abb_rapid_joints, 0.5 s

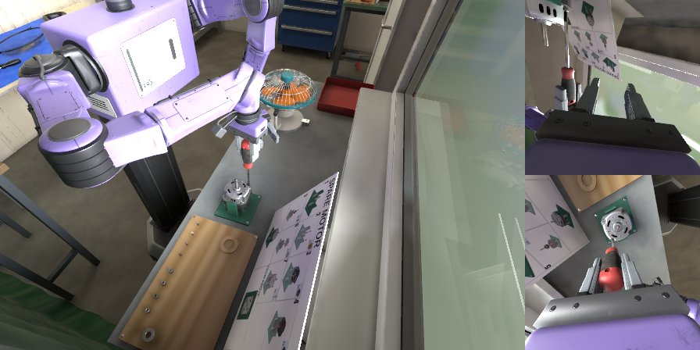R joints 95 32 86 107 -53 -106 25, 445 -59 229, 0 0 -100, -99 11 0, 33. L joints 112 -6 8 128 -70 122 -54, 445 68 174, 80 -60 -6, 60 80 -1, 46. Torso joints 827. Base. Camera 721 -513 755, -29 58 -76, 89 46 1
T_ROB_R: MoveAbsJ [94.7,31.9,85.7,107.2,-53.2,-105.6,25.0], vmax, fine, tool0;
T_ROB_R: g_MoveTo 33.2;
T_ROB_L: MoveAbsJ [112.0,-5.8,8.1,128.4,-70.1,122.1,-54.0], vmax, fine, tool0;
T_ROB_L: g_MoveTo 46.2;
Set_torso [827.1];
Set_base [0.0,0.0,0.0];

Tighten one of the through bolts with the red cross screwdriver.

T_ROB_R: MoveAbsJ [82.4,31.8,98.3,108.0,-54.8,-118.7,-42.6], vmax, fine, tool0;
T_ROB_R: g_MoveTo 0.4;
T_ROB_L: MoveAbsJ [111.7,-5.9,8.1,128.1,-70.2,122.2,-54.2], vmax, fine, tool0;
Set_torso [828.7];
Set_base [0.1,0.0,0.0];
